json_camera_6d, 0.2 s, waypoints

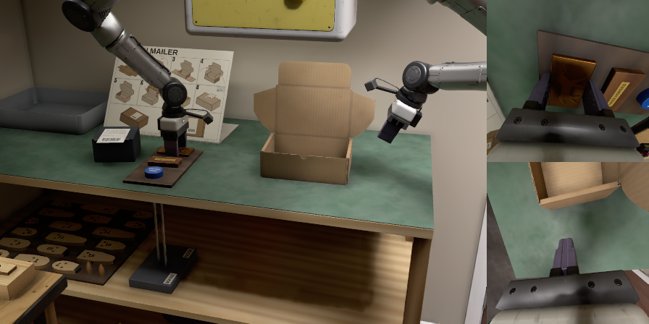R 369 -68 1439, -40 80 45, 26 -37 89, 0. L -200 -41 1657, 1 92 38, -26 37 -89, 56. Base. Camera 1468, -1 -92 -39
{"right": {"position": [0.369, -0.068, 1.439], "rotation": [-0.879, -0.474, 0.059, 0.260, -0.372, 0.891], "gripper": 0.000}, "left": {"position": [-0.200, -0.041, 1.657], "rotation": [0.965, 0.092, -0.244, -0.260, 0.372, -0.891], "gripper": 0.056}, "base": [0.000, 0.000, 0.000]}

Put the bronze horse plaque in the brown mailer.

{"right": {"position": [0.369, -0.068, 1.439], "rotation": [-0.878, -0.475, 0.061, 0.264, -0.373, 0.889], "gripper": 0.000}, "left": {"position": [-0.201, -0.074, 1.645], "rotation": [0.968, 0.089, -0.236, -0.252, 0.375, -0.892], "gripper": 0.048}, "base": [0.000, 0.000, -0.001]}
